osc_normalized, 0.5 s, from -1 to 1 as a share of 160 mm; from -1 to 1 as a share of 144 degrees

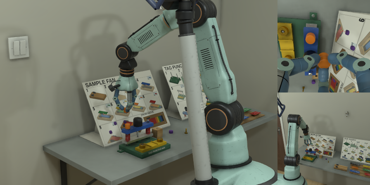R 410 56 181, 12 -8 -99, 88 -44 14, 16, tips 0 -15 145, 14 8 145, -14 8 145. Base. Camera -838 1209 685, 69 -68 -25, -70 -71 0

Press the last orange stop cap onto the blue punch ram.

[-0.150, -0.589, -0.203, 0.005, 0.014, -0.061, 0.99, 0.000, 0.000, 0.000, 0.000, 0.000, 0.000, 0.000, 0.000, 0.000, 0.000, 0.000, 0.000]
